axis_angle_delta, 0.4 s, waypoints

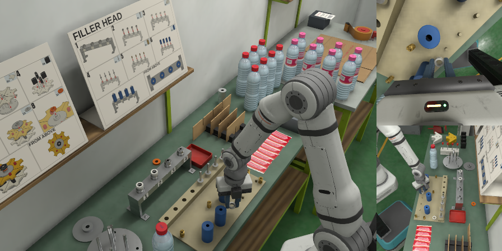R 226 -323 56, 0 0 -100, -99 13 0, 23. Base. Camera 589 449 1084, -21 -75 -63, -96 27 -1

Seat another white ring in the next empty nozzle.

position: 6.8 -7.9 7.1; rotation: 0.03 0.00 1.00 13.0; gripper: 0.0
